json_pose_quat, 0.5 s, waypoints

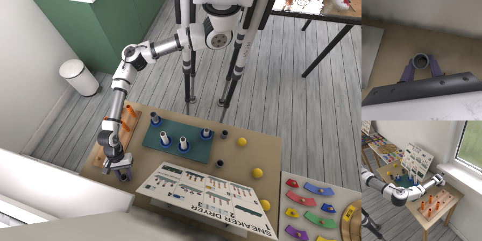R 818 -318 25, 54 19 -82, 34 -94 0, 35. Base. Camera 853 -4 815, -41 -13 -90, -19 98 -6
{"arm": {"position": [0.818, -0.318, 0.025], "rotation": [0.051, -0.939, -0.167, -0.295], "gripper": 0.035}, "base": [0.000, 0.000, 0.000]}

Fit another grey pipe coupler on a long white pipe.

{"arm": {"position": [0.818, -0.318, 0.026], "rotation": [0.051, -0.939, -0.166, -0.295], "gripper": 0.019}}
